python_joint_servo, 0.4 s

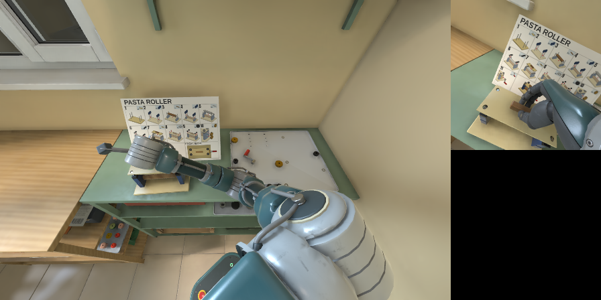R joints 34 16 -37 114 2 -106 75, 552 -46 140, 17 22 -96, 82 -57 1, 8, tips 16 35 124, 25 59 125, 7 59 125, -10 43 56, -22 42 51. Torso joints 722. Base. Head -39 50. Camera 113 -51 618, 50 -40 -77, -63 -78 0
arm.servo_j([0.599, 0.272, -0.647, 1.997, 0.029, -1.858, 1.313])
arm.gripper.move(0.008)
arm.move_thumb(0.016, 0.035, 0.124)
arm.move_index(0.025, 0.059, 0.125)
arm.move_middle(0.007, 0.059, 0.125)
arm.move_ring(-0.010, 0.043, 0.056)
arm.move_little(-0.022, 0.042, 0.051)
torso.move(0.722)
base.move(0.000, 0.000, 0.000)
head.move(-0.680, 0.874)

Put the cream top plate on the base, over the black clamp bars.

arm.servo_j([0.593, 0.274, -0.649, 1.996, 0.025, -1.850, 1.315])
arm.gripper.move(0.000)
arm.move_thumb(0.018, 0.057, 0.116)
arm.move_index(0.023, 0.048, 0.121)
arm.move_middle(0.006, 0.048, 0.120)
arm.move_ring(-0.011, 0.043, 0.056)
arm.move_little(-0.022, 0.042, 0.050)
